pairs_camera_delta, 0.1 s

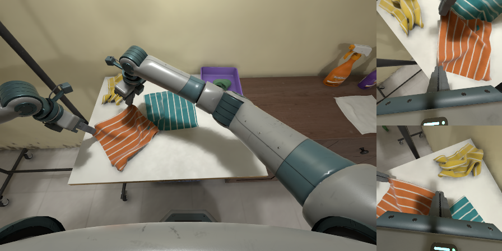R -262 -105 736, -37 37 85, 49 -70 52, 2. L -384 19 655, 13 33 94, 89 38 -25, 2. Base. Head 0 56. Camera 1445, 0 -56 -83

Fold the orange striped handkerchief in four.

R: position x=-19 y=-3 z=+27 rotation rx=+1.9 ry=+1.4 rz=+0.2 grip=-2 | L: position x=-20 y=-3 z=+28 rotation rx=-0.6 ry=-7.2 rz=+0.0 grip=-2 | base forward=+0 left=+0 turn_left=+0.0 | head pan=+0.1 tilt=-0.2
